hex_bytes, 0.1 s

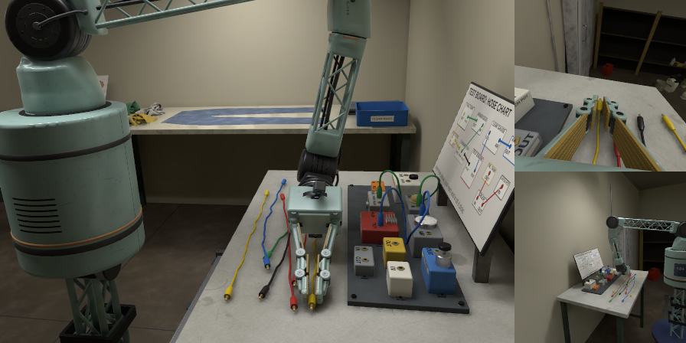R 82 483 740, -14 42 -89, -99 0 16, 12. Base. Camera 501, -2 31 95, 100 5 0

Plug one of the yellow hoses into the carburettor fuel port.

8977FB7A97EA7FF84CFFC800800800
